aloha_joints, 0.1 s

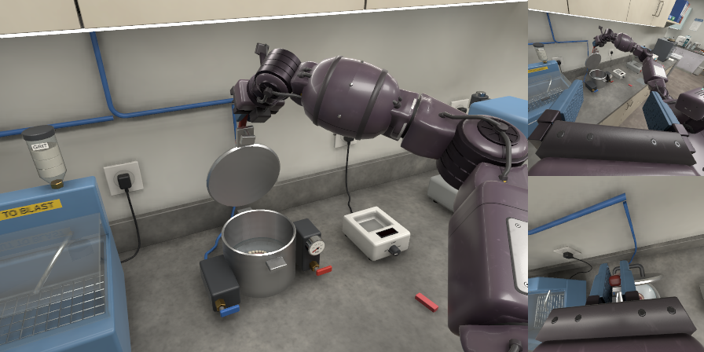R joints 69 109 -45 84 -105 61 52, 606 -707 405, 65 -46 -60, -67 -72 -17, 16. L joints 81 44 -2 115 -67 65 2, 461 75 565, -4 -100 -7, -100 4 -1, 94. Torso joints 217. Camera 272 -30 654, 35 -81 -48, -92 -38 -3
[1.419, 0.773, -0.032, 2.002, -1.177, 1.129, 0.035, 1.00, 1.202, 1.905, -0.794, 1.465, -1.827, 1.063, 0.910, 0.17, 0.217]

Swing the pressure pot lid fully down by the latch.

[1.418, 0.773, -0.032, 2.001, -1.176, 1.129, 0.034, 1.00, 1.174, 1.989, -0.809, 1.582, -1.745, 1.061, 0.944, 0.12, 0.217]
